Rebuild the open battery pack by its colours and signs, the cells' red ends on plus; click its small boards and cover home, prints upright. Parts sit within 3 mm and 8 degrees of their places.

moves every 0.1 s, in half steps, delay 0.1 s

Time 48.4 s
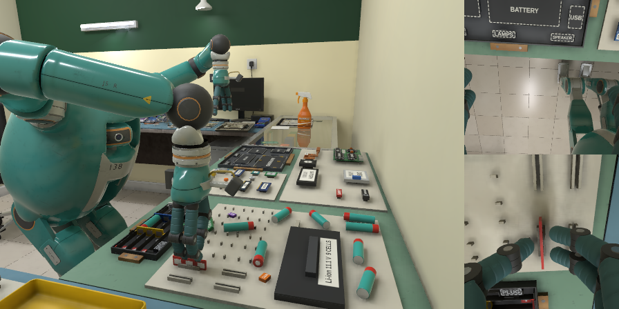C514 R484568378500600499471499404015t500484644i512516646m488516646e412492379 L491528563500600500470500405126t500575645i512426647m488426647e461488630

R500516500t500501501i500498500m500498500
Rt500499501m500499500
Rt500496503i500503502m500502502
Rt500502500i500499500m500499500
Rt500498501i500501501m500502501
Rt500503500i500497500m500497500
Rt500503501i500496501m500496501
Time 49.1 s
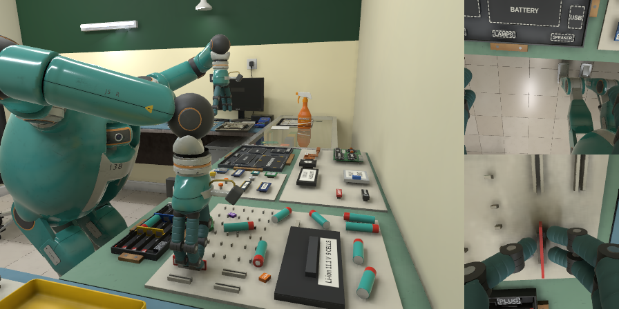C514 R484570378500600499471499404010t500486645i512513646m488514646e412492379 L491528563500600500470500405126t500575645i512426647m488426647e461488630

hold
Rt500504500i500495500m500495500
Rt500505500i500494500m500494500
Rt500501499i500499499m500498499
Rt500505498i500496498m500496498
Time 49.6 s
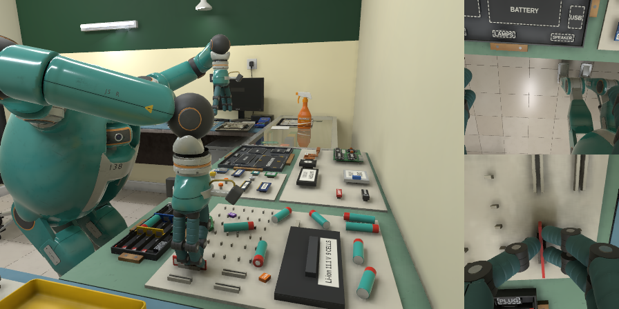C514 R484570378500600499471499404000t500491646i512508647m488508647e412492379 L491528563500600500470500405126t500575645i512426647m488426647e461488630

Rt500510495i500493496m500493496
Rt500513494i500491496m500491496
R500494500i500491496
R500486500i500490496m500491496
R500474500
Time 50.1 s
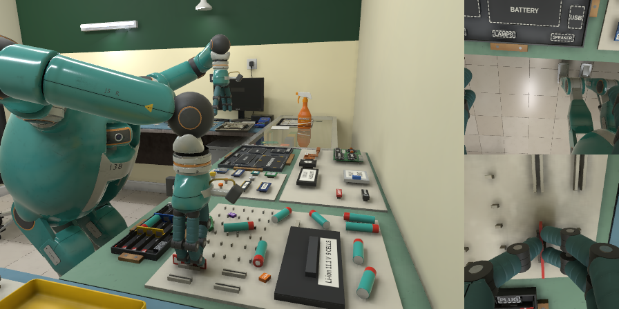C514 R484569378500600499471499404000t500492645i512507646m488507646e412492379 L491528563500600500470500405126t500575645i512426647m488426647e461488630

R496468502
R475464513i500491496
R451464524498500501500
R428474534496502502500
R413488540496502502500
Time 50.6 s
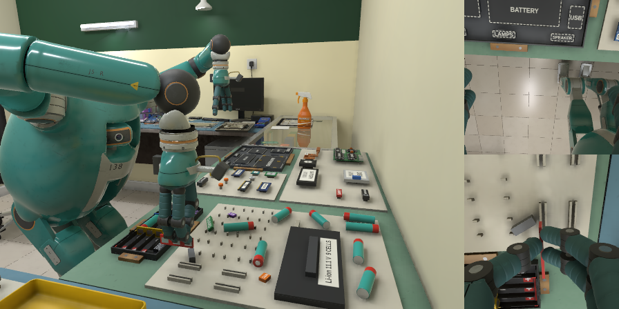C514 R474560382500600498470498405000t500492645i512507646m488507646e401488377 L491528563500600500470500405126t500575645i512426647m488426647e461488630

R409504542496500502500
R417514541
R437520530499500503500
R460518518
R480512509
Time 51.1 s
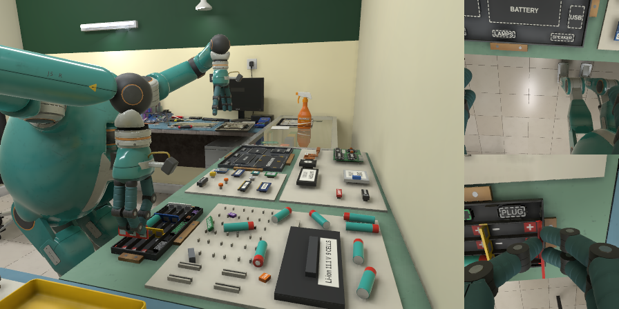C514 R455563392499600495470495405000t500492645i512507646m488507646e386489375 L491528563500600500470500405126t500575645i512426647m488426647e461488630

hold
hold
hold
R503504501500502500500
R502510499500504500500
R502516499
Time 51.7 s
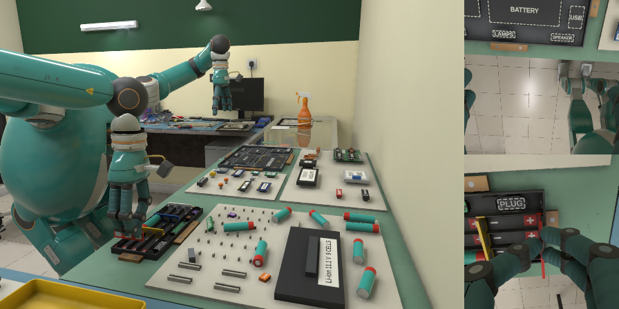C514 R454564392499600496469495405000t500492645i512507646m488507646e386489375 L491528563500600500470500405126t500575645i512426647m488426647e461488630

R502522499
R500524500
R500520500
R500514500
R500510500
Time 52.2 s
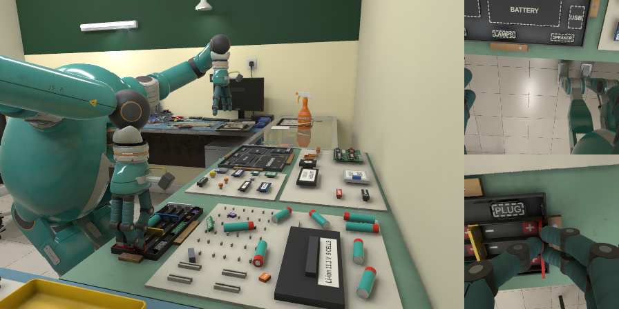C514 R455570392498600496468495405000t500492645i512507646m488507646e387490375 L491528563500600500470500405126t500575645i512426647m488426647e461488630

hold
hold
hold
Rt500506497i500495498m500495498
Rt500499500i500499500m500499500
Rt500498500i500502500m500502500
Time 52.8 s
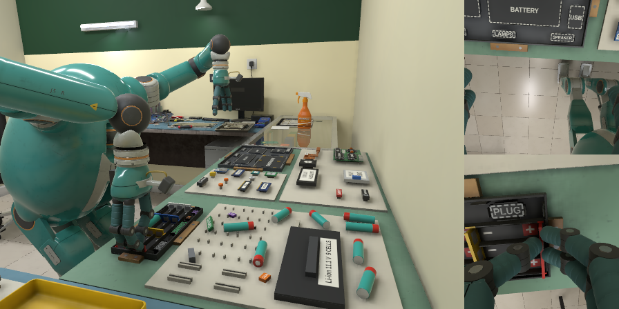C514 R455571392498600496468495405000t500491645i512507646m488507646e387490375 L491528563500600500470500405126t500575645i512426647m488426647e461488630

Rt500498500i500503500m500503500
Rt500497500i500504500m500504500
Rt500492500i500508500m500508500
Rt500492500i500508500m500508500
hold
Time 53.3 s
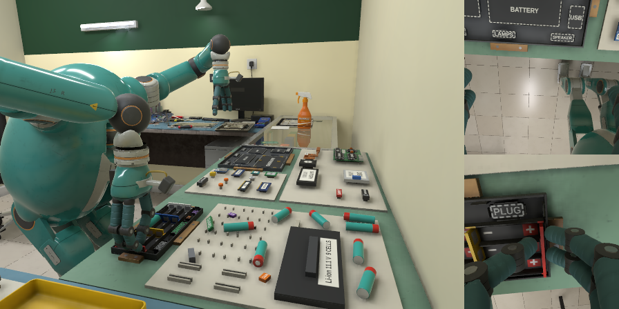C514 R455571392498600496468495405013t500484645i512514646m488514646e387490375 L491528563500600500470500405126t500575645i512426647m488426647e461488630

Ri500504500
hold
R500494500
R500484500
R511468510502498499500e507484506
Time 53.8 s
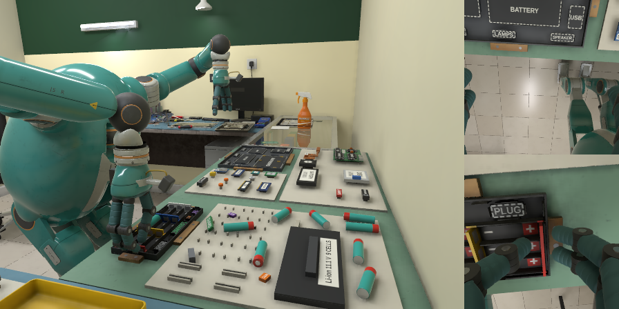C514 R455569392499600496468495405019t500481645i512518646m488518646e387490375 L491528563500600500470500405126t500575645i512426647m488426647e461488630

R535454530502492499500e532482508
R563456553504486498500
R583474570504482500500
R595490578504480500500
R596508580504480498500
